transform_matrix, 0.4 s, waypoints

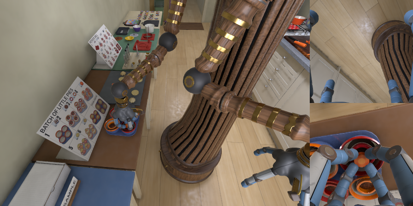R 554 23 60, 0 0 -100, 99 17 0, 26, tips 0 -22 179, 23 0 179, 0 23 179, -22 0 179. L 110 590 223, 0 0 -100, 97 -25 0, 195, tips 0 110 179, 110 0 179, 0 -110 179, -110 0 179. Base. Camera 580 623 841, -23 -66 -72, -94 34 -1
right matrix: -0.170 0.985 0.000 0.554 0.985 0.170 0.000 0.023 0.000 0.000 -1.000 0.060; gripper: 0.026; thumb: 0.000 -0.022 0.179; index: 0.023 0.000 0.179; middle: 0.000 0.023 0.179; ring: -0.022 0.000 0.179
left matrix: 0.251 0.968 0.003 0.110 0.968 -0.251 -0.001 0.590 0.000 0.003 -1.000 0.223; gripper: 0.195; thumb: 0.000 0.110 0.179; index: 0.110 0.000 0.179; middle: 0.000 -0.110 0.179; ring: -0.110 0.000 0.179
base: 0.000 0.000 0.000

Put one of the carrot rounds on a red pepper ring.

right matrix: -0.170 0.985 0.000 0.554 0.985 0.170 0.001 0.023 0.001 0.000 -1.000 0.062; gripper: 0.024; ring: -0.023 0.000 0.179
left matrix: 0.251 0.968 0.002 0.110 0.968 -0.251 0.001 0.590 0.001 0.002 -1.000 0.223
